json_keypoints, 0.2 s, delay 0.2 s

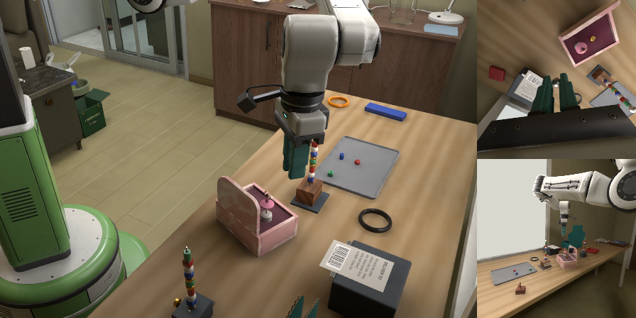R 404 -556 990, 0 0 -100, 16 99 0, 15. Base. Camera 60 -1052 1413, 36 75 -56, 90 -43 0
{"arm": {"points": [404.8, -556.7, 1110.4, 401.5, -573.5, 990.4, 407.0, -538.9, 990.5]}, "base": [0.0, 0.0, 0.000]}

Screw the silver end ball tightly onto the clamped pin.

{"arm": {"points": [315.8, -582.1, 1122.2, 318.0, -597.9, 1002.3, 313.1, -567.2, 1002.2]}}
